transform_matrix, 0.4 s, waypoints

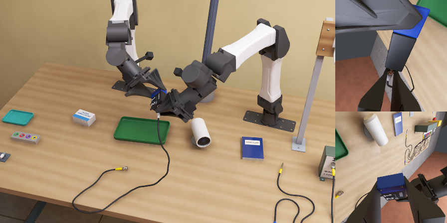R 341 -45 244, 12 74 -66, -21 67 71, 49. L 425 -1 238, 47 -64 -61, -31 53 -79, 13. Camera 1317 432 1042, -71 -32 -63, -39 92 -3
right matrix: -0.969 -0.213 0.125 0.341 -0.053 0.674 0.737 -0.045 -0.241 0.707 -0.665 0.244; gripper: 0.049
left matrix: -0.829 -0.309 0.467 0.425 -0.557 0.530 -0.639 -0.001 -0.050 -0.790 -0.612 0.238; gripper: 0.013

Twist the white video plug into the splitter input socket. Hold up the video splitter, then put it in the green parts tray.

right matrix: -0.970 -0.210 0.119 0.339 -0.055 0.673 0.738 -0.045 -0.235 0.710 -0.664 0.244; gripper: 0.039
left matrix: -0.815 -0.305 0.493 0.424 -0.576 0.521 -0.630 -0.001 -0.065 -0.798 -0.600 0.238; gripper: 0.003
